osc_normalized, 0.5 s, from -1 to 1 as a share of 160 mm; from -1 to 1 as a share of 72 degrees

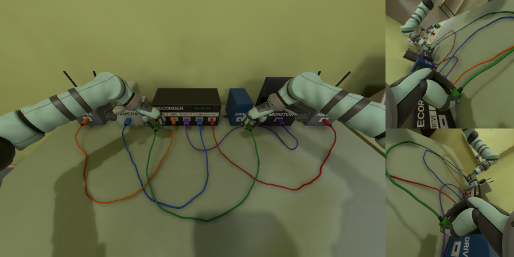R 573 -230 87, 14 0 -99, 0 100 0, 14, tips 11 26 104, 18 52 105, 3 53 105. L 572 149 88, 14 0 -99, 0 100 0, 14, tips 14 -24 104, 18 -50 106, 4 -51 105. Base. Head 0 32. Camera 194 0 447, 72 0 -70, 0 -100 0

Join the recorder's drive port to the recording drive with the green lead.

[0.257, 0.022, -0.198, -0.013, 0.003, -0.038, 1.00, 0.005, 0.002, -0.006, 0.000, 0.000, 0.000, 0.000, 0.000, 0.000, 0.258, -0.008, -0.191, -0.001, -0.004, 0.012, 1.00, 0.000, 0.000, 0.000, 0.000, 0.000, 0.000, 0.000, 0.000, 0.000, 0.000, 0.000, 0.000, 0.000, 0.000]
